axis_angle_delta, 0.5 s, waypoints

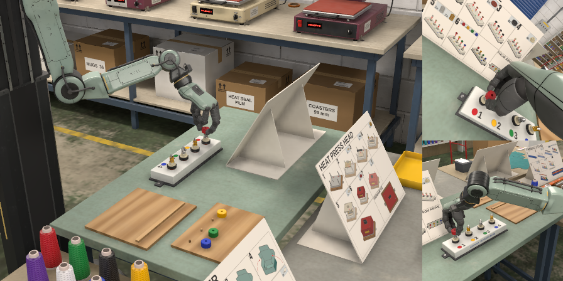R 451 337 97, 0 1 -100, 100 6 0, 19, tips 19 37 148, 30 76 150, 8 76 150, -13 51 68. Base. Camera 1587 -1248 988, -52 74 -43, 82 57 -2

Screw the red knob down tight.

position: 0.0 0.2 0.1; rotation: -0.01 0.00 -1.00 44.6; gripper: 0.4; thumb: 0.1 0.9 -0.3; index: -0.1 -0.5 -0.2; middle: 0.0 -0.6 -0.2; ring: 0.0 0.0 0.0
base: 0.0 0.0 0.0
